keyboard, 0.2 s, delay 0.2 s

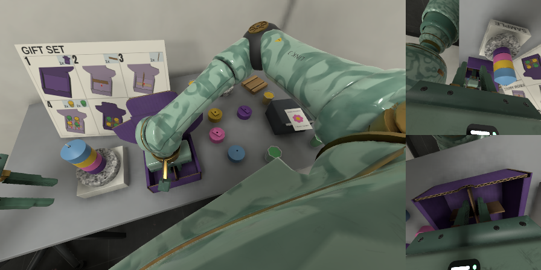R -90 489 185, -1 100 3, -96 0 -29, 20. L -319 344 78, 49 86 14, -27 -1 96, 30. Base. Camera 518, 0 85 53, 100 0 0

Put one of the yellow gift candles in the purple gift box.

R> d4 r28
